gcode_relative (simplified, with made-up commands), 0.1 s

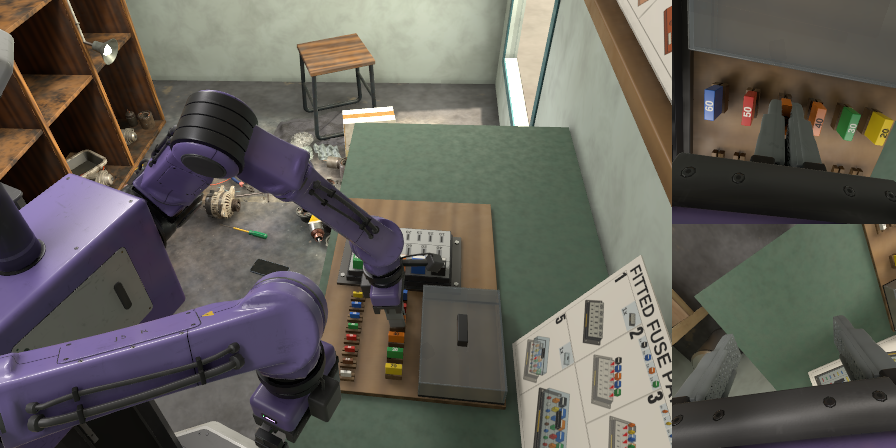R 490 3 293, 0 0 -100, 0 100 0, 94. L 452 355 51, 16 6 -98, 34 -94 0, 8. Base. Camera 701 -223 905, -39 61 -69, 88 47 -7

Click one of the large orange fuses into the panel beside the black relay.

T2 G91 G1 X0.5 Y2.3 Z10.2 A0.0 B0.0 C-4.1 S0.0
